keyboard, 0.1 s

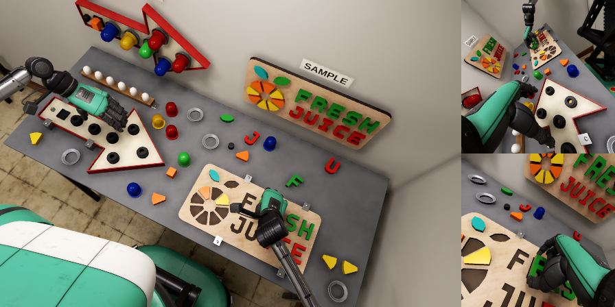R 153 918 237, -13 99 8, 43 -1 90, 32, tips 15 13 124, 15 77 125, 6 45 62, -10 43 56, -22 41 51. L -332 813 454, 1 100 1, -96 1 27, 96, tips 15 12 123, 21 -106 124, 4 -106 125, -13 -107 122, -28 -104 102. Base. Camera 960, 6 91 41, 100 -7 0

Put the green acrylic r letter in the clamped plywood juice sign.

R> d1 f4 w1 x16
